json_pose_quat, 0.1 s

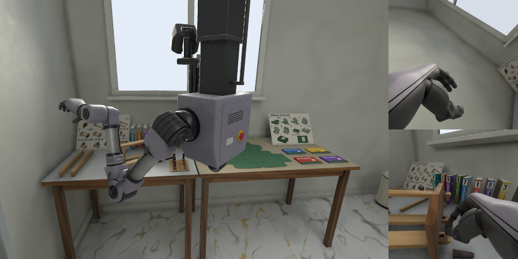R 617 -288 885, 44 39 -81, 83 -53 20, 0, tips 15 36 124, 21 56 125, 5 45 63, -12 43 56, -28 40 51. L 577 315 1223, 79 11 -61, -62 12 -78, 42, tips 15 -18 124, 23 -75 126, 5 -75 125, -13 -76 122, -34 -76 110. Base. Camera -435 702 1438, 59 -76 -28, -78 -62 2
{"right": {"position": [0.617, -0.288, 0.885], "rotation": [0.058, -0.818, -0.484, -0.305], "gripper": 0.000, "thumb": [0.015, 0.036, 0.124], "index": [0.021, 0.056, 0.125], "middle": [0.005, 0.045, 0.063], "ring": [-0.012, 0.043, 0.056], "little": [-0.028, 0.040, 0.051]}, "left": {"position": [0.577, 0.315, 1.223], "rotation": [0.362, -0.614, 0.653, -0.255], "gripper": 0.042, "thumb": [0.015, -0.018, 0.124], "index": [0.023, -0.075, 0.126], "middle": [0.005, -0.075, 0.125], "ring": [-0.013, -0.076, 0.122], "little": [-0.034, -0.076, 0.110]}, "base": [0.000, 0.000, 0.000]}

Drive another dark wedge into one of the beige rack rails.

{"right": {"position": [0.620, -0.275, 0.883], "rotation": [0.054, -0.824, -0.463, -0.323], "thumb": [0.020, 0.053, 0.118], "index": [0.020, 0.040, 0.118], "middle": [0.005, 0.044, 0.063], "little": [-0.027, 0.040, 0.051]}, "left": {"ring": [-0.013, -0.075, 0.122]}}
